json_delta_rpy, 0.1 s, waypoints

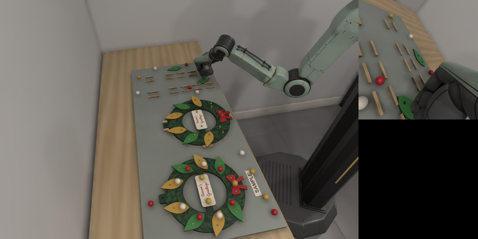R 607 -83 913, -9 -15 -98, 84 -55 1, 0, tips 27 53 96, 23 58 149, 8 52 90, -13 48 80. Base. Camera 410 901 1636, 23 -65 -72, -95 -30 -3

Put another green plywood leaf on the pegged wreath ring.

{"arm": {"position": {"x": 6.9, "y": 5.1, "z": -2.6}, "rotation": {"roll": -5.6, "pitch": 4.1, "yaw": 6.3}, "thumb": {"thumb_x": 0.8, "thumb_y": 0.4, "thumb_z": 0.6}, "index": {"index_x": 0.1, "index_y": -0.3, "index_z": -0.1}, "middle": {"middle_x": -0.2, "middle_y": 0.4, "middle_z": -0.6}, "ring": {"ring_x": 0.0, "ring_y": 0.0, "ring_z": -0.1}}, "base": {"forward": -0.6, "left": 0.0, "turn_left": 0.0}}
